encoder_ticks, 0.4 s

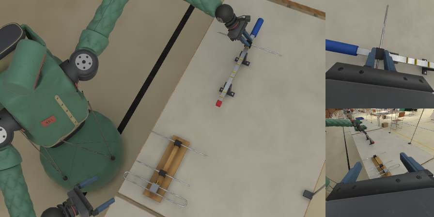R joints 52 25 -14 124 -85 80 -18, 628 -55 356, 10 96 -28, 98 -5 17, 110. L joints 67 118 -77 103 -88 39 9, 476 948 109, 63 23 -74, 34 -94 0, 23. Torso joints 444. Camera 1120 -39 1872, -35 22 -91, 67 74 -8
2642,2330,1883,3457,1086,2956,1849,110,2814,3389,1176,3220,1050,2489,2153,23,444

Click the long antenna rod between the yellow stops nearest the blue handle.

2642,2330,1883,3457,1085,2956,1848,110,2814,3389,1176,3218,1052,2490,2151,46,444
